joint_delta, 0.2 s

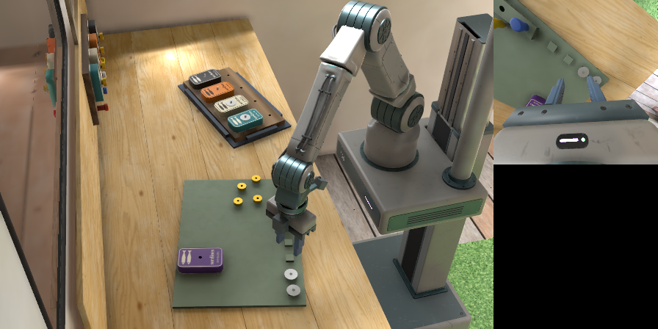R joints -29 27 10 106 -8 47 13, 457 294 102, 0 -1 -100, -51 86 -1, 44. Torso joints 488. Base. Camera 767 1180 1174, -17 -73 -66, -97 24 -1

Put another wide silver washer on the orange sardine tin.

R467531485478507486507500 B500500500
